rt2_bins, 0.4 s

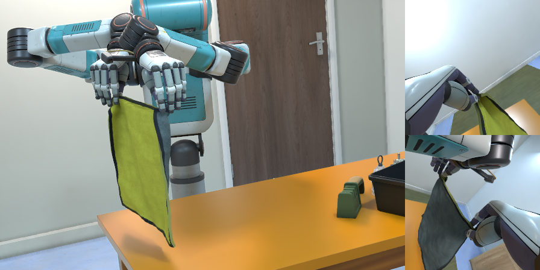R 569 -138 336, 24 -9 -97, 92 -30 26, 0, tips 16 42 122, 22 54 121, 3 49 124, -12 48 119, -28 50 106. L 776 -11 337, 31 13 -94, -87 -35 -34, 0, tips 15 -43 122, 22 -53 121, 4 -49 123, -12 -48 120, -28 -50 106. Camera 1951 50 507, -98 1 -20, 3 99 -10

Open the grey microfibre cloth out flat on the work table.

0 110 158 83 128 127 120 255 128 128 128 128 128 128 128 128 128 128 128 128 128 128 128 110 158 84 124 134 150 255 128 128 128 128 128 128 128 128 128 128 128 128 128 128 128
